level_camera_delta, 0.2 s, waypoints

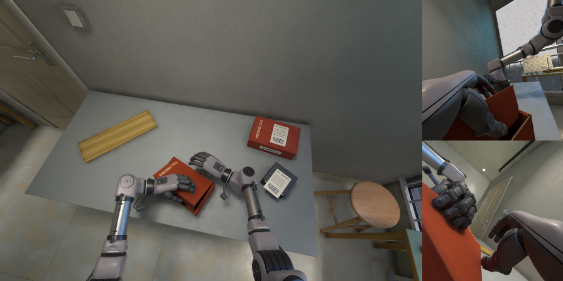R -72 795 272, -75 59 30, -47 -79 39, 40, tips 16 20 124, 23 74 125, 5 74 125, -13 75 122, -34 75 110. L -102 782 144, 63 74 -23, -75 50 -44, 61, tips 15 -7 125, 24 -82 126, 5 -84 125, -14 -83 122, -35 -80 109. Base. Head 0 63. Camera 905, 0 89 45, 100 0 0

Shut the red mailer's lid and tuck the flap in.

R500503498499500500509t502492501i500500500m500501500r500500500l500500500 L497507497500500500486t500498499i501502500m500501500r499500500l500501500 B500500500
